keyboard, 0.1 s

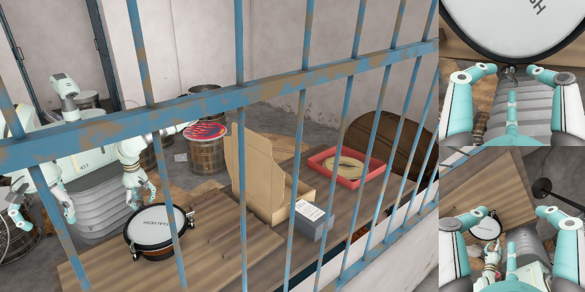R -418 417 495, 1 100 0, -93 1 36, 91, tips 0 -54 146, 47 27 147, -47 26 147. L -356 674 855, 0 100 0, -32 0 -95, 59, tips 0 37 146, 34 -17 146, -32 -19 147. Base. Camera 822, -3 46 89, 100 6 0

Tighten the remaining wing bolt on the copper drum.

L> a1 r9 x1
